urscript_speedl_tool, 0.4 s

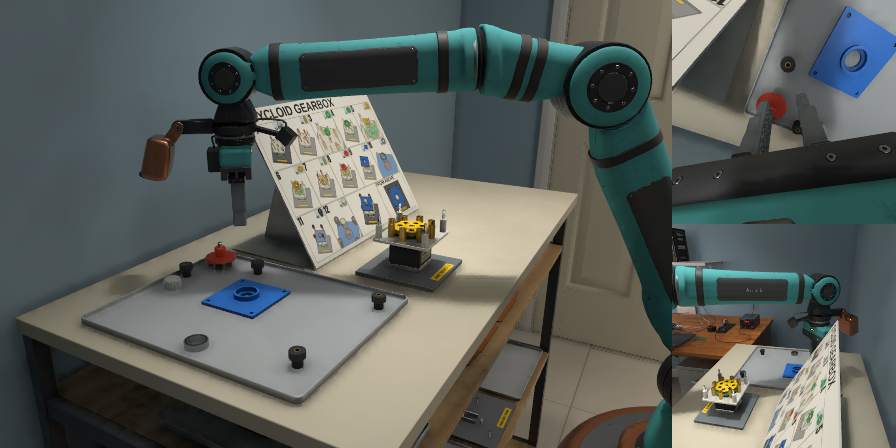R -160 293 913, 0 100 0, 14 0 -99, 29. Base. Camera 399, 0 32 95, 100 0 0

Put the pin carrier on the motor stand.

speedl(in_tool([-0.048, -0.033, 0.063, -0.01, -0.01, 0.14]), a=5)
rq_move(189)
set_base([0.000, 0.000, 0.000])
